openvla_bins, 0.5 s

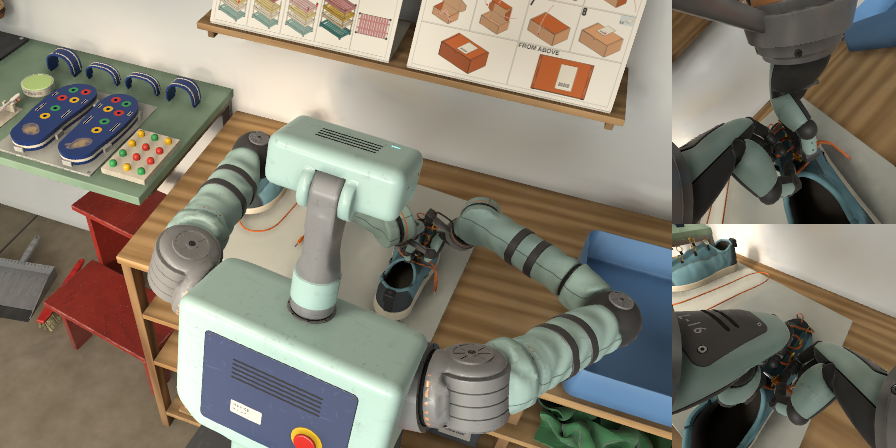R 180 75 1400, -57 70 43, 24 -36 90, 0, tips 15 32 90, 16 45 93, 6 37 53. L 162 63 1403, 5 71 71, -40 66 -63, 6, tips 15 -26 90, 15 -52 92, 6 -37 62. Base. Camera 1123, 5 -72 -70

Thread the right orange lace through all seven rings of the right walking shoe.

128 128 128 128 128 128 0 128 127 129 128 128 127 128 128 128 128 128 128 128 128 128 0 128 123 128 129 133 128 128 128 128 128 128 128
